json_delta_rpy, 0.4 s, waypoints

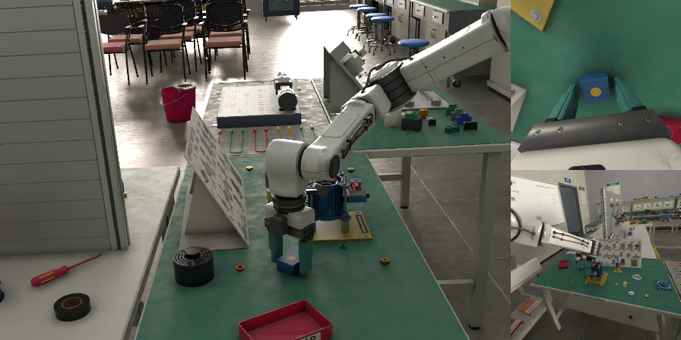R 850 50 759, 0 0 -100, -73 68 0, 65. Base. Camera 916 1110 1369, 0 -93 -36, -100 2 -5

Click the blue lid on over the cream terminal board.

{"arm": {"position": {"x": -0.7, "y": -0.1, "z": 0.3}, "rotation": {"roll": 0.1, "pitch": -0.1, "yaw": -0.2}, "grip": 0.22}}
